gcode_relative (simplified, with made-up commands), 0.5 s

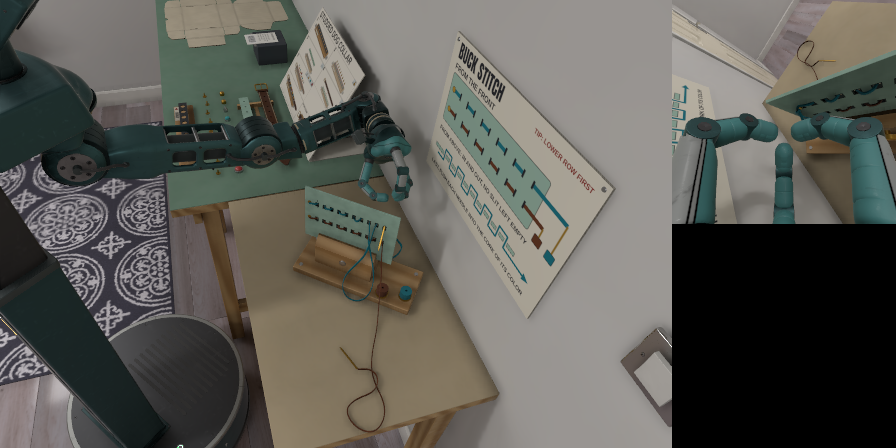R 439 -476 224, -61 -60 -52, 24 49 -84, 16, tips 0 -16 136, 15 8 137, -14 8 136. Base. Camera -194 -753 889, 56 37 -74, 59 -81 4

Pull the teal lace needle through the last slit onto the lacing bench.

G91 G1 X-11.9 Y-26.6 Z28.3 A1.7 B-19.0 C-5.9 S16.0
